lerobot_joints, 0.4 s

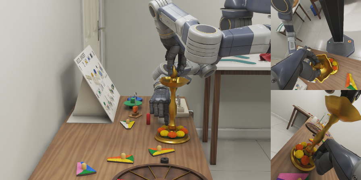R joints 70 45 -102 101 89 -50 -51, 395 -56 827, 1 35 -94, 31 89 34, 0, tips 21 44 81, 19 41 121, 6 43 74, -10 40 66, -22 39 60. L joints 11 91 -74 85 110 -96 -62, 376 -24 1029, 19 15 -97, 75 62 24, 21, tips 15 -29 124, 24 -64 125, 6 -65 125, -10 -43 56, -22 -42 51. Torso joints 556. Base. Camera 716 1360 1330, -14 -96 -25, -99 14 0
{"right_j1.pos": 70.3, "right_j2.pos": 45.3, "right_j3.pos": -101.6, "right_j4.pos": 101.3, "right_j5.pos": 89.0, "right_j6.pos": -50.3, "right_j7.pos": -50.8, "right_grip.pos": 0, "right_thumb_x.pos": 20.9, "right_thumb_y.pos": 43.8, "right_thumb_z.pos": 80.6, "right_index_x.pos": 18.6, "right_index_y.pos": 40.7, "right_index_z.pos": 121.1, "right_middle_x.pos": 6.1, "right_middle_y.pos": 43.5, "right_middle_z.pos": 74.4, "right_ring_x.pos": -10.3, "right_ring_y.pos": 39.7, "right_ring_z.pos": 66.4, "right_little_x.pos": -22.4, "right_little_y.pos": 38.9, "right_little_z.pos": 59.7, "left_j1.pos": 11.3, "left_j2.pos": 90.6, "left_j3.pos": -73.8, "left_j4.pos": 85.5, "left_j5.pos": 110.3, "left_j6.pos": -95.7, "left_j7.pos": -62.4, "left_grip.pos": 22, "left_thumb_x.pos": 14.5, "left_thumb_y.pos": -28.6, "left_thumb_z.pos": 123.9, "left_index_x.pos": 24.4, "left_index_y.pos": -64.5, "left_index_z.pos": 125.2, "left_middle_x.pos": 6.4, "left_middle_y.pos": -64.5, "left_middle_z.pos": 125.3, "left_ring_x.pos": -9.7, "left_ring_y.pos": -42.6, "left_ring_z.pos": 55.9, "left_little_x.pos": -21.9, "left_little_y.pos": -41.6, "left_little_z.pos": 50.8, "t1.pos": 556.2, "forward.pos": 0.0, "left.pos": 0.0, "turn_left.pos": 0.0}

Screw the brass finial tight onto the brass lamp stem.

{"right_j1.pos": 70.4, "right_j2.pos": 44.8, "right_j3.pos": -102.2, "right_j4.pos": 100.5, "right_j5.pos": 88.5, "right_j6.pos": -50.1, "right_j7.pos": -51.5, "right_grip.pos": 0, "right_thumb_x.pos": 21.5, "right_thumb_y.pos": 44.1, "right_thumb_z.pos": 80.6, "right_index_x.pos": 18.6, "right_index_y.pos": 37.5, "right_index_z.pos": 120.0, "right_middle_x.pos": 5.8, "right_middle_y.pos": 43.9, "right_middle_z.pos": 74.6, "right_ring_x.pos": -10.2, "right_ring_y.pos": 39.5, "right_ring_z.pos": 66.6, "right_little_x.pos": -22.4, "right_little_y.pos": 38.3, "right_little_z.pos": 59.9, "left_j1.pos": 2.5, "left_j2.pos": 101.1, "left_j3.pos": -87.0, "left_j4.pos": 77.7, "left_j5.pos": 120.7, "left_j6.pos": -105.7, "left_j7.pos": -116.4, "left_grip.pos": 6, "left_thumb_x.pos": 17.3, "left_thumb_y.pos": -54.0, "left_thumb_z.pos": 114.4, "left_index_x.pos": 22.1, "left_index_y.pos": -52.2, "left_index_z.pos": 121.1, "left_middle_x.pos": 5.9, "left_middle_y.pos": -51.4, "left_middle_z.pos": 119.7, "left_ring_x.pos": -9.8, "left_ring_y.pos": -42.1, "left_ring_z.pos": 56.1, "left_little_x.pos": -21.5, "left_little_y.pos": -41.5, "left_little_z.pos": 51.0, "t1.pos": 556.5, "forward.pos": -0.1, "left.pos": 0.0, "turn_left.pos": 0.0}
